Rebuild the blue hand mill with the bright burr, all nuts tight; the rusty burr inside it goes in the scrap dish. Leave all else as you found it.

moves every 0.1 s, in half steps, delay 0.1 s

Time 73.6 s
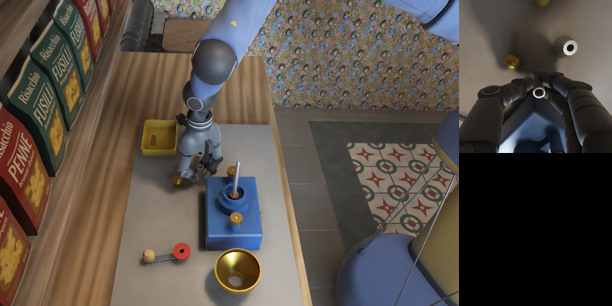C546 R492697420500600500578500562003t500486676i515512678m485513678e545570505

R502492498t500498500i500503500m500503500
R502470498t500497500i500504500m500504500
R504442499500502500500t500492500i500509500m500508500
R506418499500518500500t500490500i500510500m500510500
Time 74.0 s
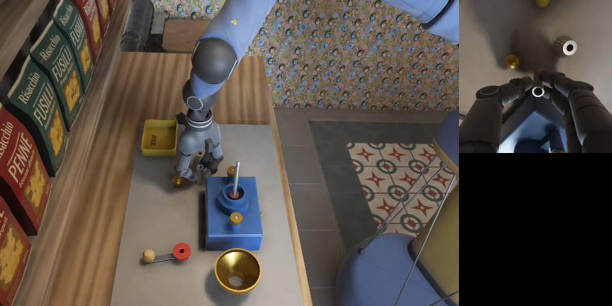C546 R491695420500600500578500562010t500483677i515515678m485516678e546569506

R510410497500540500500m500507500
R521420491500564500500
R532434484500582500500
R539450479500590498500
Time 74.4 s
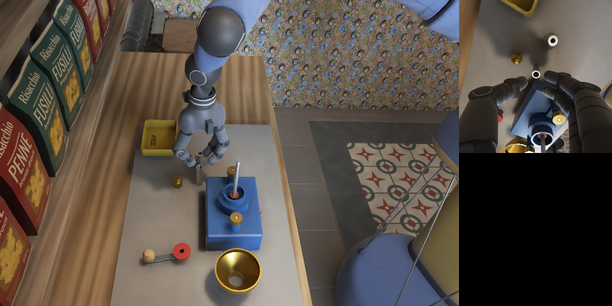C546 R494676418499600499595501532028t500474677i515525678m485525678e549563509

R545462475500590498500
R550474474500588498500
R554484472500586498500e495508495
R556492471500584498500
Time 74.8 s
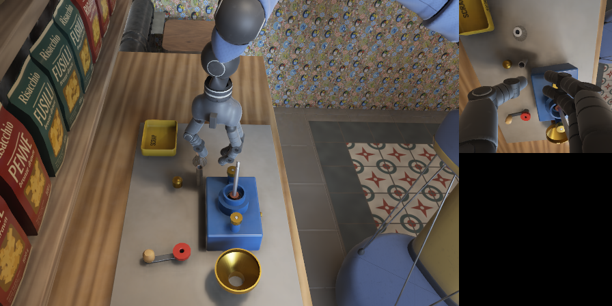C546 R503670414499600499595500469029t500473677i515525678m485525678e549564510

R550508474500574498500e495504489
R536530482500560498500e500492486
R521540491500538500500e500490486
R511534495500516500500e497502492
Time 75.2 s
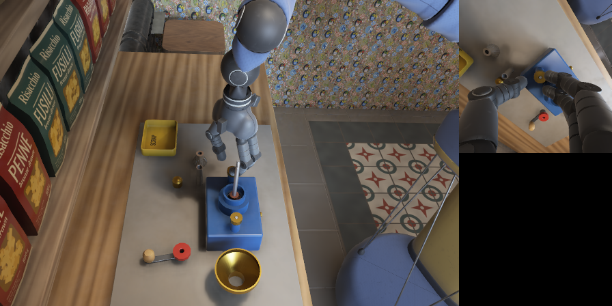C546 R512674409500600500569500427029t500473677i515525678m485525678e549562507

R506522499
hold
R502498498
hold
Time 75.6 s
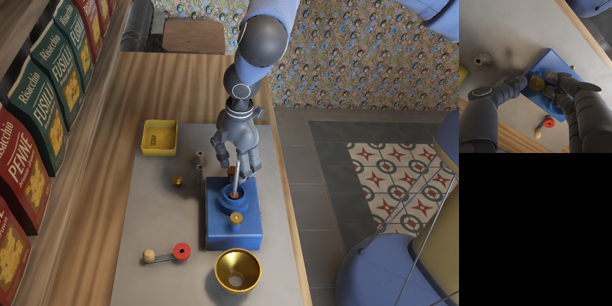C546 R513678409500600500566500425029t500473677i515525678m485525678e548563507

hold
Rt500505500i500495500m500495500
R502498500500502500500
Rt500505500i500495500m500495500
Rt500505500i500495500m500495500
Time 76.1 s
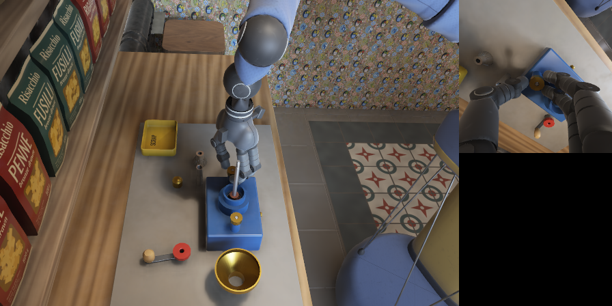C546 R513678409500600500566500425021t500478677i515521678m485521678e548563507

Rt500501500i500499500m500499500
R502498498500492500500t500516493i500488495m500488495
R502498498500460500500t500531484i500476490m500476489
R502496498500424500500t500541475i500468484m500467483e503488494
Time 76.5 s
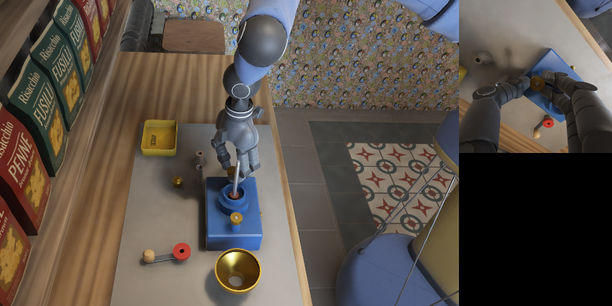C546 R513678409500600500574500432015t500481676i515519677m485518677e548563507

R502494496500404502500t500537478i500471486m500471486
R504494497500400502500t500538477i500469485m500470486e505480491
R504494497500400502500
R504494499502398500500e506478487
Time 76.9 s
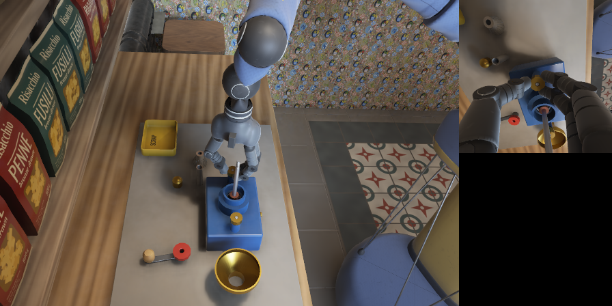C546 R512678408500600500600500496013t500482675i515518677m485517677e549559505

R504494499502396500500t500535479i500471486m500473487
R504494499502396502500t500531483i500475489m500477490e508476487
R506494499500396502500t500526487i500479491m500481492
R506494499500396502500t500521490i500483493m500485494e509476489
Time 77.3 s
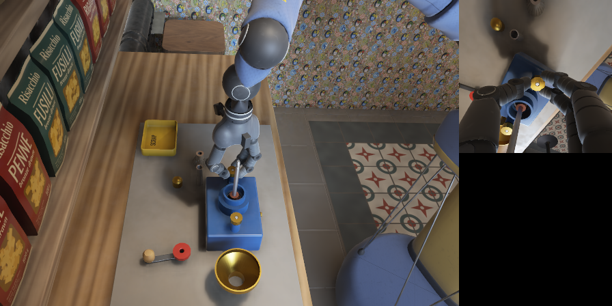C546 R513678408500600500576500565014t500481676i515519677m485517677e551553503

R504494499500398500500t500515494i500488496m500490497
R504494500500430500500t500507498i500495499m500496499
Rt500500499i500501500m500500499e496510503
R502496500500528502500t500499500i500502500m500501500
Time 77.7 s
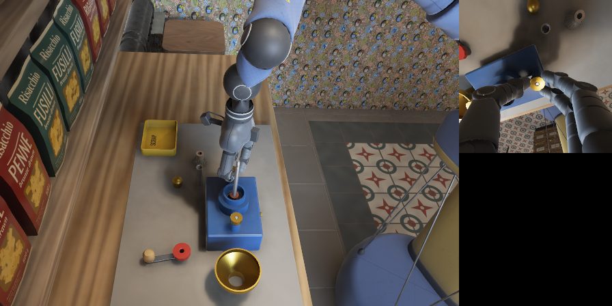C546 R513678408500600500536500593016t500480676i515519678m485518678e552550501

R500498500500574500500t500498499i500503499m500503499
R500496502500598500500t500498500i500503500m500503500
R500498500500602500500i500503500e491528511
R502498500500604500500t500499500m500501500
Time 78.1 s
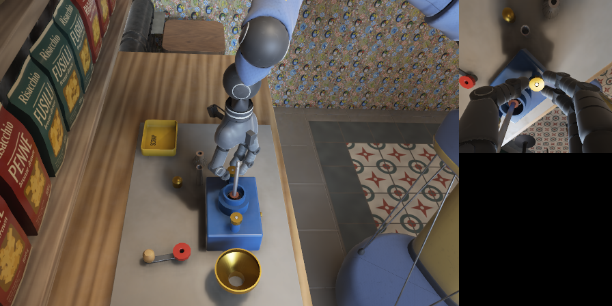C546 R513678408500600500578500563023t500477676i515522677m485522677e551555504

R502496500500604500500i500501500
R502496502500602500500t500499500m500501500e491526509
R504498500500600500500t500498500i500501500m500502500
R504498500500600500500t500502501i500498501m500498501e493522507
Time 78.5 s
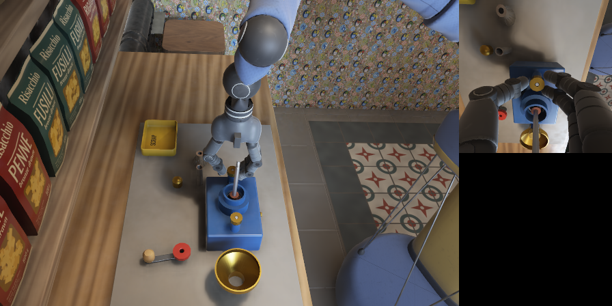C546 R513678409500600500599500485025t500476676i515524678m485523677e549561506

R504498500500600500500t500504501i500496501m500497501
R504498502500600500500m500496500
R504496500500574500500t500505498i500496498m500496498e495516505
R502496500500534500500t500515493i500489495m500488495
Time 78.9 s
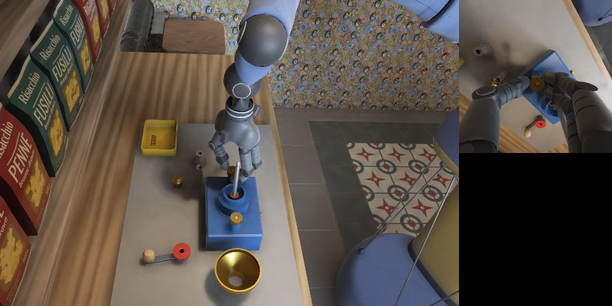C546 R513678409500600500572500430020t500478677i515521679m485521678e548565508

R502496496500484500500t500521490i500483493m500482493
R502496496500438500500i500485494
R502494496500410500500t500525488i500481493m500480492e503486492
R502494496500400500500i500482493
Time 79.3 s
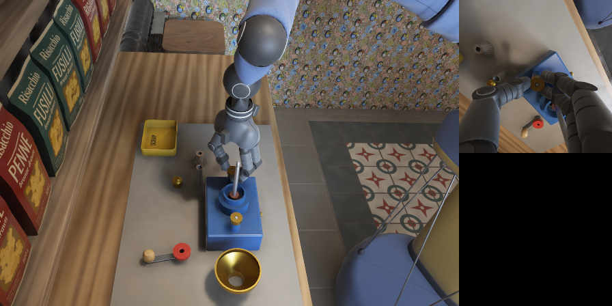C546 R513678409500600500589500454015t500481676i515518677m485519677e548563507

R502494496500400502500t500524488e505480489
R502494496500398502500t500523489i500483493m500482493
R504494497502398502500
R504494497502396500500t500522490i500484494e506478487
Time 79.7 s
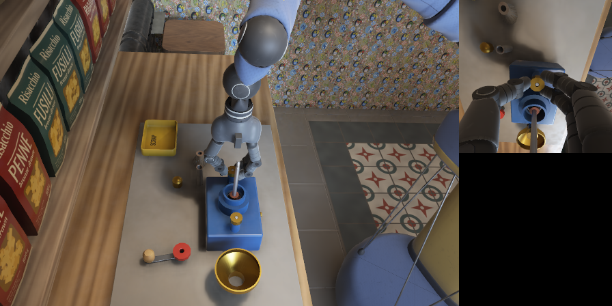C546 R512678409500600500597500525015t500481676i515518677m485519677e549559505

R504494497500396500500
R504494497500396500500e505480489
R506494499500396502500
R506494499500416502500t500512495i500491497m500490497e507480489
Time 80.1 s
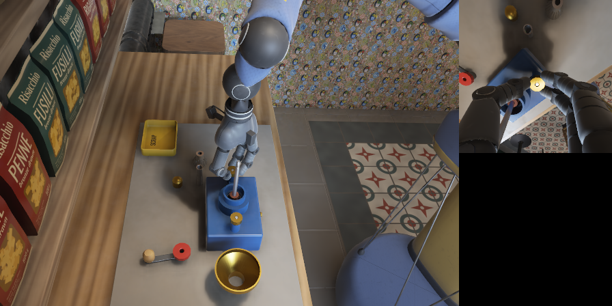C546 R513678408500600500561500579015t500481676i515518677m485519677e551555503

R504496499500456500500t500501500i500499500m500499500
R504494499500506500500t500499500i500501500m500501500
R502496500500556500500t500498500i500502500m500502500
R500498500500590500500t500498499i500503499m500503499
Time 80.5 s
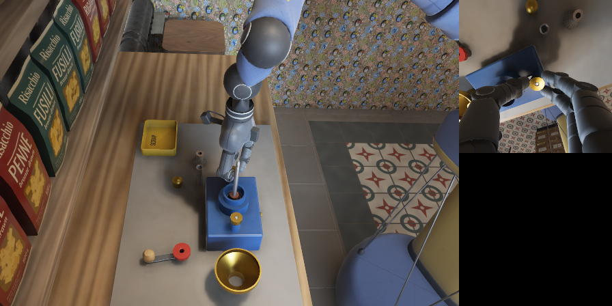C546 R513678408500600500552500586020t500478676i515520678m485520678e551553503

R500498500500602500500e489528509
R502498500500604500500i500502500
R502496502500604500500t500499500m500501500e491526509
R502496502500604500500t500498501i500502501m500501501
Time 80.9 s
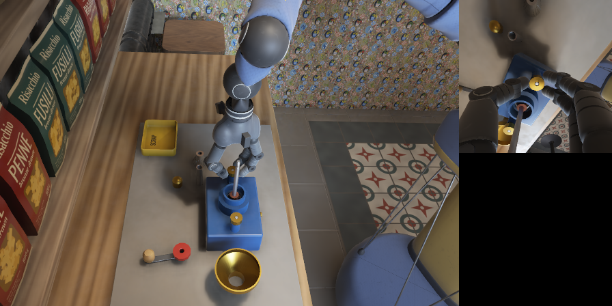C546 R513678408500600500596500528024t500476675i515523677m485523677e550558505

R502498500500602500500m500501501e491526509
R502498500500600500500t500498501m500501501
R502496500500598500500t500504500i500496500m500496500e493524507
R504498502500598500500m500496500
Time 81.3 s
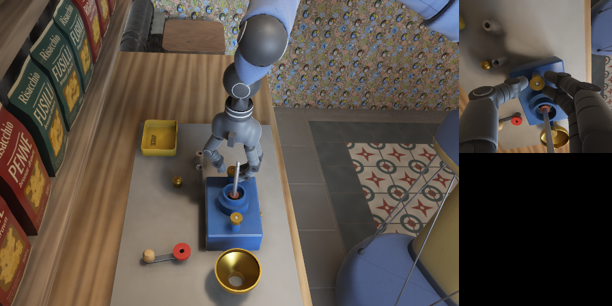C546 R513678409500600500590500457025t500476676i515523678m485523678e548563507

R504498500500588500500t500504500i500496500m500496500e495520507
R504496500500552500500t500506498i500496499m500496499
R504496499500506500500t500521491i500484494m500484494
R502496496500454500500t500531483i500476489m500474488
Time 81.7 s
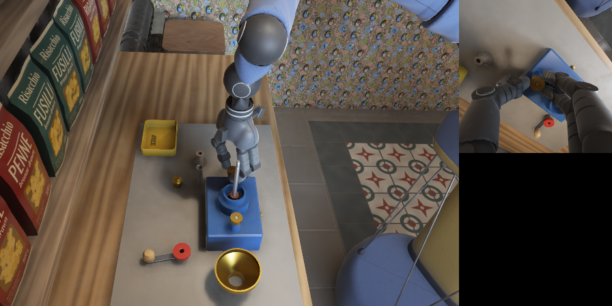C546 R513678409500600500568500426016t500480676i515519677m485520678e548565508

R500496496500418500500t500525488i500481492m500480492e501490492
R500496496500402500500t500523490i500484494
R503494494500400502500t500524489i500483494m500479492e505478489
R503494494500398502500t500527487i500481493m500478491
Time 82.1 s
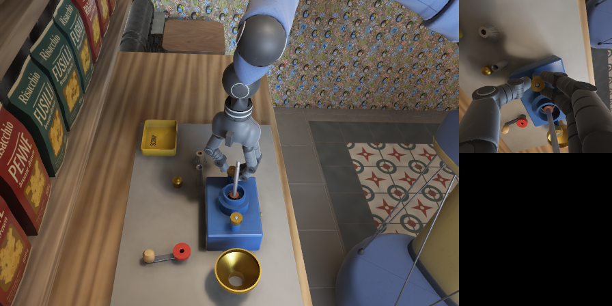C546 R512678409500600500596500473014t500481675i515517677m485519677e548563507

R503494494502398502500t500526487i500482492
R505496495502396500500t500524489i500484494m500480493e504482486
R505496495500396500500t500523490i500485494m500481493
R504494497500396500500t500521491i500486495m500483494e507476491
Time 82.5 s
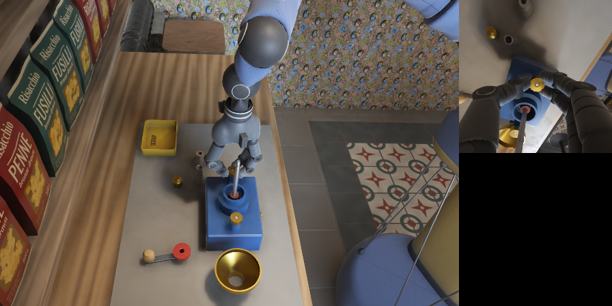C546 R512678408500600500585500553014t500481675i515517677m485519677e550557504

R506494497500396502500t500520491i500487495
R506496497500402502500t500515494i500490497m500488496
R506496499500438500500t500505498i500497499m500496499e505488493
R506496499500476500500t500499500i500501500m500501500
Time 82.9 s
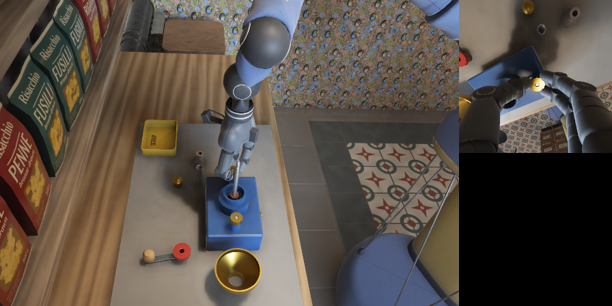C546 R513678408500600500540500592015t500480676i515517677m485519678e551553503

Rt500498500i500502500m500502500
Rt500498500i500503500m500503500
Rt500498500m500503500
Ri500502499
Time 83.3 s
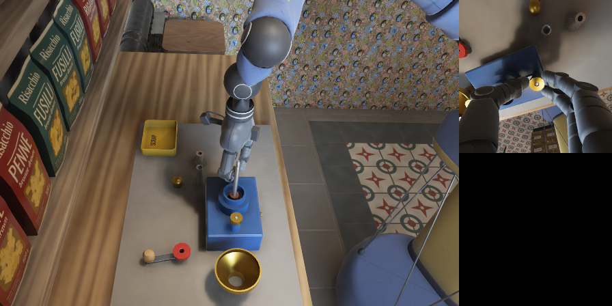C546 R513678408500600500536500593022t500477676i515521678m485522678e552551502

R502498498500508500500
R500498498500542500500
R500500500500580500500
R500500500500598500500e489528509
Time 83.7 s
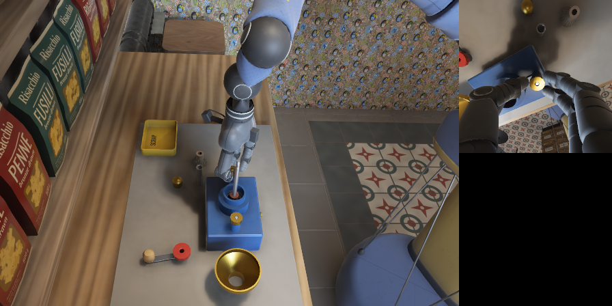C546 R513678408500600500553500585024t500476676i515522677m485523678e551553502

R502498500500602500500i500501501
R502496500500604500500t500499500i500502501m500501500
R502496502500604500500e491528511
R502498502500602500500t500498500
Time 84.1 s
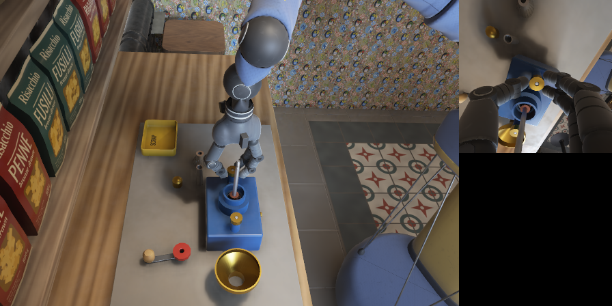C546 R513678408500600500596500526025t500476676i515523677m485524678e549558505

R502496500500600500500i500501500e493524507
R504498500500600500500t500504500i500496500m500495500
R504498500500600500500t500504500e493522507
R504498500500596500500m500495500
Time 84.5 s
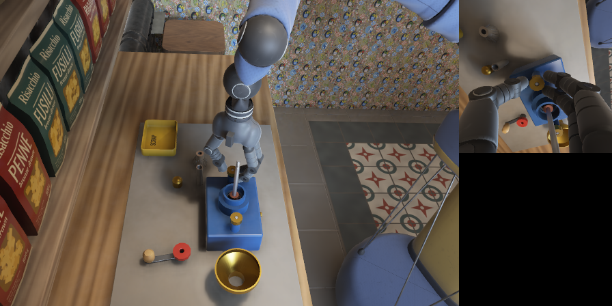C546 R513678409500600500589500455023t500477676i515522678m485522678e548563507

R502496500500566500500t500506498i500496499m500495498
Rt500522490i500484494m500484493
R502496498500474500500t500534481i500474488m500473487
R502496496500430500500t500532482e505486495
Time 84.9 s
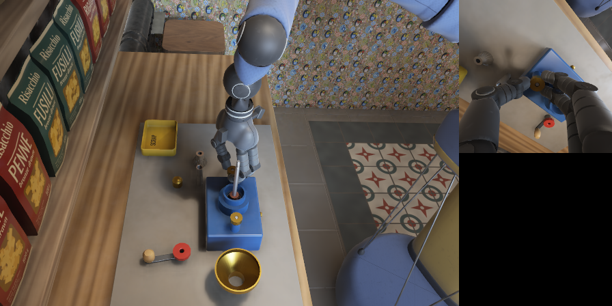C546 R513678409500600500572500430015t500481675i515518677m485518677e547565508

R503494494500406500500t500532483m500473488
R503494494500400502500i500476489
R503494494500400502500t500533482i500475489m500472488e505480491
R503494494500398502500m500473488
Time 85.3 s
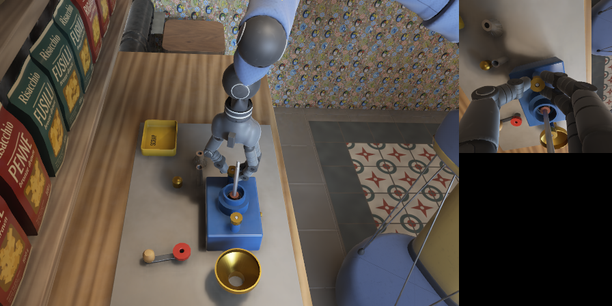C546 R512678409500600500599500483014t500481675i515517676m485518677e548562507

R505494495502396500500
R505494495502396500500t500532483i500476489e506478487
R505494495500396502500
R506494497500396502500t500531484i500477490m500474489e507476491
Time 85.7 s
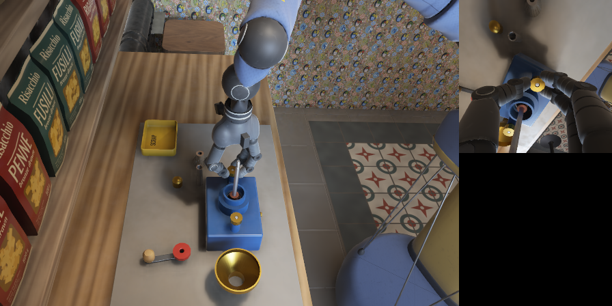C546 R512678408500600500584499554014t500481675i515517676m485518677e550557504

R506494497500396502500t500529485i500478490m500476489
R506494497500422500500t500515494i500489496m500488496
R504494499500462500500t500499500i500499500m500499500
R504494499500516500500t500499500i500501500m500501500
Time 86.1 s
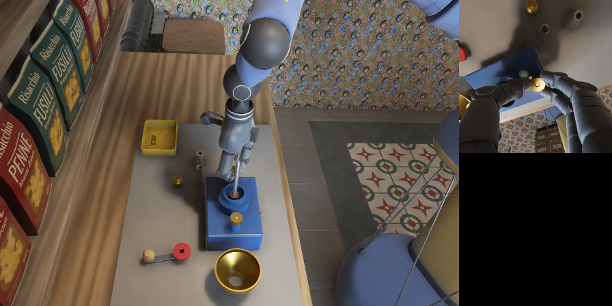C546 R513678408500600500537500593015t500480675i515518677m485518677e551553502

R502496498500566500500t500498500i500502500m500503500e495516507
R502498500500594500500i500502499
R502496500500604500500
R502496500500604500500t500500499e490528513
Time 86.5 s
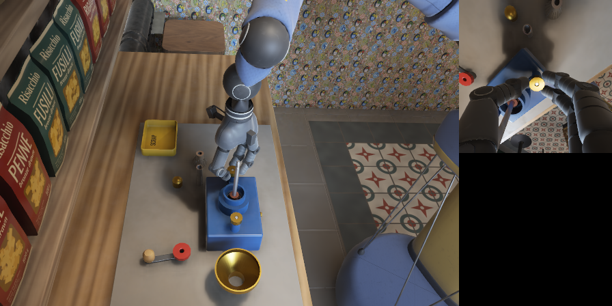C546 R513678408500600500575500566021t500477675i515521677m485522677e551555503

R502498502500604500500t500500499
R502498502500604500500
R502498500500602500500e491528509
R502498500500600500500t500496502i500502502m500500501
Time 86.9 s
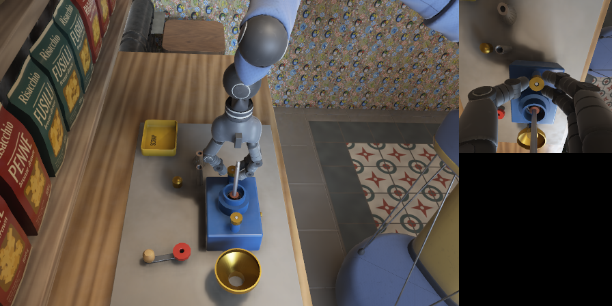C546 R513678409500600500600500497022t500477675i515521676m485522677e549560506

R504496500500598500500t500498501i500502501m500499500e493522507
R504498502500598500500t500516494i500488496m500486495
R504496500500582500500t500533485i500475490m500474489
R504498500500544500500t500499501i500501501m500500501
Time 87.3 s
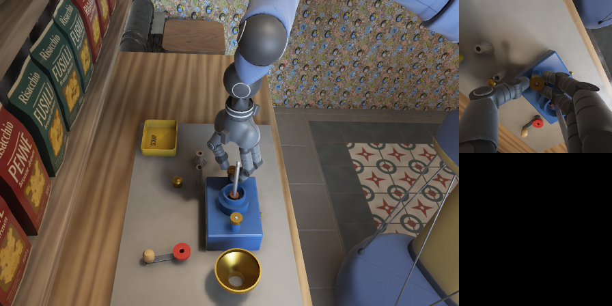C546 R513678409500600500574500433016t500480674i515519676m485518677e548564507

R502496498500494500500t500513495i500490497m500488496e500498498
R502496498500446500500t500528486i500478491m500476490e503486492
R502498496502414500500t500536479i500470486m500469485
R502498496502402502500
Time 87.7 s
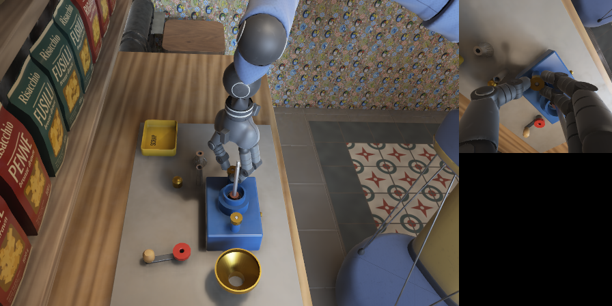C546 R513678409500600500582500443015t500480675i515518676m485517677e548564507

R502496496500400502500t500536480e505482493
R502496496500400500500i500473488
R502496496500398500500t500535481
R503496494500396502500e505480489
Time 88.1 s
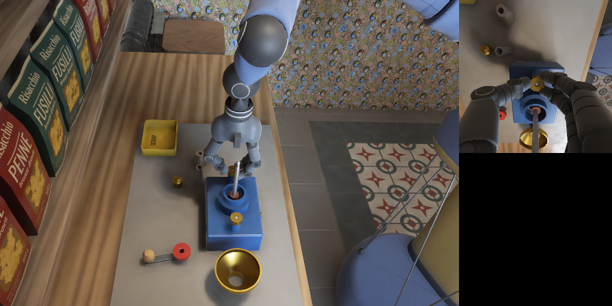C546 R513678409501600500598499521013t500481674i515517676m485517677e549559505

R504496497500396502500t500534481i500475488m500471486
R504496497502396502500t500533483i500475489m500471487
R504496497500396502500i500476489m500472487e508478487
R504498497500408502500t500522490i500484493m500481492
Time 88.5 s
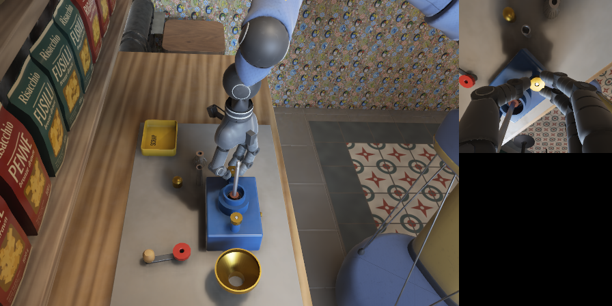C546 R513678408500600500564500577014t500481674i515517676m485518677e550555503

R504498499500446502500t500505498i500496499m500495499
R504498499500494500500t500499500i500501500m500501500
R502498498500548500500t500498500i500502500m500502500
R502498498500586500500t500498500e491526511
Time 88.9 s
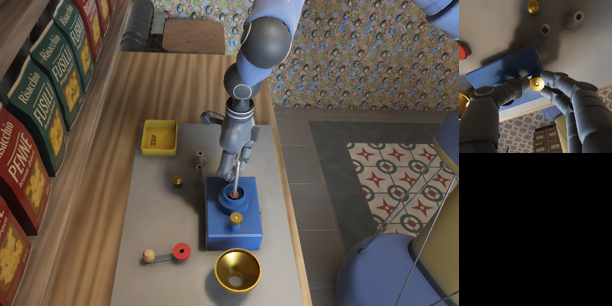C546 R513678408500600500548500588019t500478675i515519677m485520677e551553502

R502498500500602500500
R502498500500606500500m500500499e490528513
R502498502500604500500t500500499
R500496500500604500500
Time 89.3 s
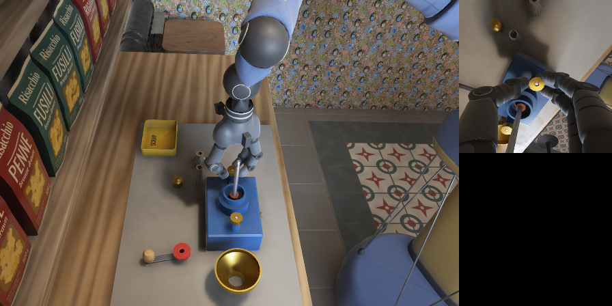C546 R513678408500600500595500532021t500477675i515520677m485521677e549558505

R502498500500602500500e491530511
R502498500500600500500
R504496500500600500500t500500502i500503501m500498501e495520509
R504498502500600500500
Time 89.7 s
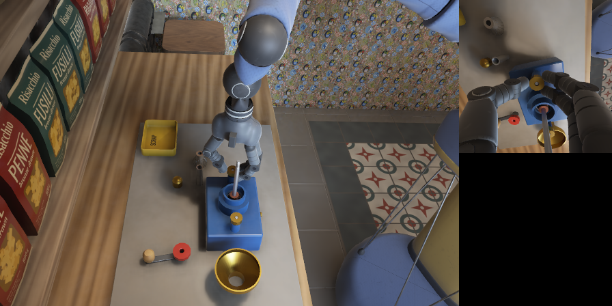C546 R513678409500600500595500469021t500477674i515520677m485521677e548562506

R504496500500592500500t500496502i500502501m500503501
R502498500500560500500t500513495i500487496m500489496
R502498498500516500500t500529486i500474490m500477490
R502496498500464500500t500539478i500467485m500469485e502490496
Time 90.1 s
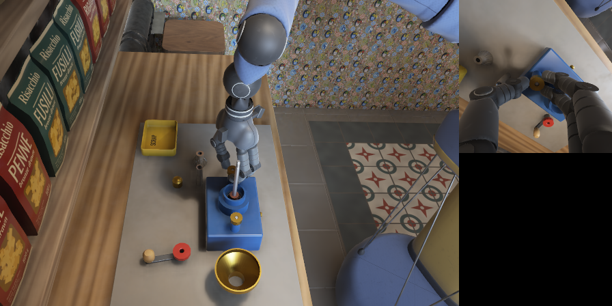C546 R513678409500600500567500426015t500480675i515518677m485517676e547566508

R502496498500424500500t500536479
R502496496500404502500t500536479
R502494498502400502500m500473487e505480491
R502494498502400502500
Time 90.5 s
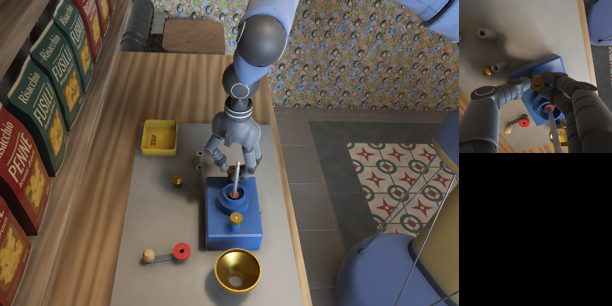C546 R512678409500600500598500478013t500481674i515518677m485516676e548562506

R504496497500398500500t500535480e505478489
R504494497500396500500
R504494499500396502500
R504496499500396502500e507480491
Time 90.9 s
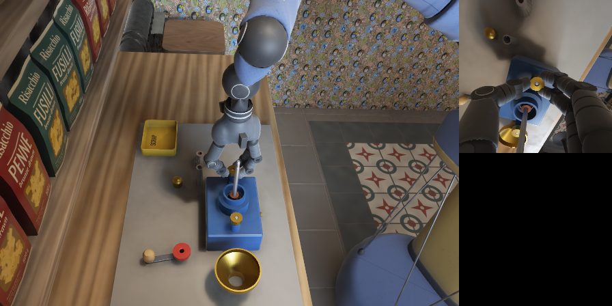C546 R513678408501600500591499541013t500481674i515518677m485516676e549558505

R504494499500396502500
R504494499500400502500t500530484i500474488m500477490
R502496498500430502500t500513495i500489496m500490497
Rt500499500i500501500m500501500
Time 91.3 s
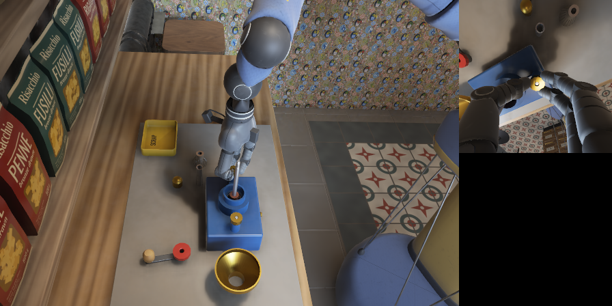C546 R513678408500600500541500591014t500480674i515518677m485516676e551553503

R502496498500494500500t500498500i500502500m500501500
Rt500498500i500502500m500502500
hold
hold
R500496500500542500500m500499499e496510503
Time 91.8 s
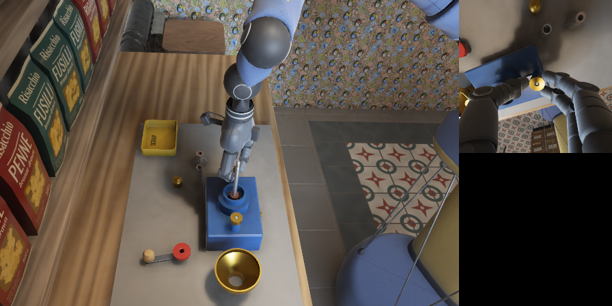C546 R513678408500600500535500594020t500477675i515521677m485519677e551553502

R500496500500584500500m500499499
R500498500500602500500e491526511
R502498500500604500500t500501500m500498499
R502498500500604500500
